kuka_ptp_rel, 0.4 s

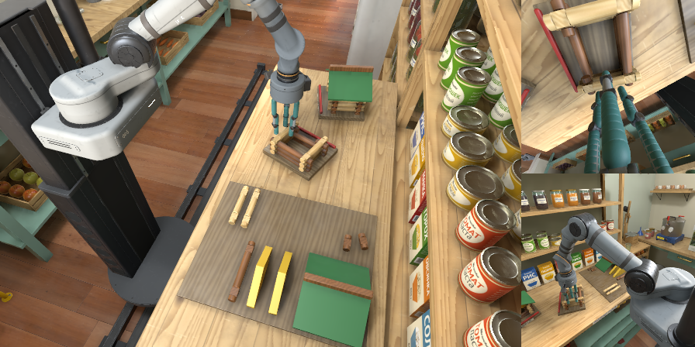R joints -64 41 50 97 -9 38 6, 494 304 84, 0 1 -100, 12 -99 -1, 41. Torso joints 844. Base. Camera 668 -496 814, -20 61 -76, 95 30 -1

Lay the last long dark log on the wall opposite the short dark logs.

PTP_REL {A1 1.35, A2 6.50, A3 -7.47, A4 7.10, A5 -0.07, A6 0.24, A7 -10.74}
SET_torso({t1 -1.3})
